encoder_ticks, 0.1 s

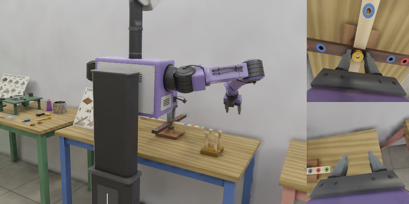R joints 115 64 48 102 57 49 36, 612 -350 227, 57 1 -82, 1 -100 0, 61. L joints 87 8 66 55 79 81 -68, 598 52 116, 0 0 -100, -100 2 0, 41. Torso joints 833. Base. Camera -1079 -696 636, 86 46 -22, 47 -88 3
3358,2772,2593,3205,2701,2601,2453,61,3040,2136,2798,2679,2950,2968,1273,41,833,0,0,2048

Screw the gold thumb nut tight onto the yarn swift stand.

3358,2772,2593,3205,2701,2601,2453,61,3034,2142,2812,2685,2930,2973,1691,41,833,0,0,2048
